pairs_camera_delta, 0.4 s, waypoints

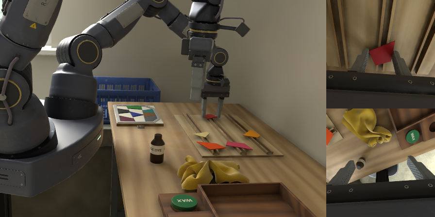R 81 -46 885, -7 96 28, -17 26 -95, 110. L 184 22 1459, -7 96 28, -98 -1 -22, 49. Base. Camera 1244, 7 -96 -28

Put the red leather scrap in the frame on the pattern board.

R: position x=+0 y=+0 z=+0 rotation rx=+0.0 ry=+0.0 rz=-0.1 | L: position x=-37 y=-28 z=-1 rotation rx=+0.5 ry=-7.1 rz=-2.1 grip=-2 | base forward=+0 left=+0 turn_left=+0.0
